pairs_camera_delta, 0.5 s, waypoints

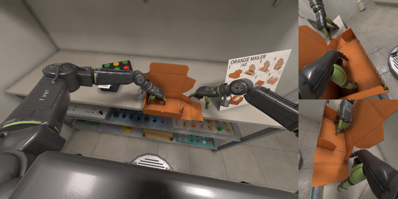R 294 17 608, 1 59 81, -77 -51 38, 72, tips 15 -12 123, 15 106 123, 6 44 74, -10 40 67, -21 39 60. L 51 24 642, 1 60 80, -100 -5 5, 57, tips 15 4 124, 16 -92 126, 6 -44 73, -10 -41 65, -22 -39 59. Base. Head 8 54. Camera 1407, 0 -59 -80

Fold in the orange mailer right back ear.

R: position x=-39 y=+26 z=-20 rotation rx=-0.2 ry=-0.1 rz=+0.0 grip=+1 thumb thumb_x=+0 thumb_y=+0 thumb_z=+0 index index_x=+1 index_y=+0 index_z=+0 middle middle_x=+0 middle_y=+0 middle_z=+0 ring ring_x=+0 ring_y=+0 ring_z=+0 little little_x=+0 little_y=+0 little_z=+1 | L: position x=-3 y=+11 z=+13 rotation rx=-0.2 ry=-0.6 rz=+0.4 grip=-4 thumb thumb_x=+0 thumb_y=-5 thumb_z=+1 index index_x=-1 index_y=-2 index_z=+0 middle middle_x=+0 middle_y=+0 middle_z=-1 ring ring_x=+0 ring_y=+0 ring_z=+0 little little_x=+0 little_y=+0 little_z=+0 | base forward=+0 left=+0 turn_left=+0.0
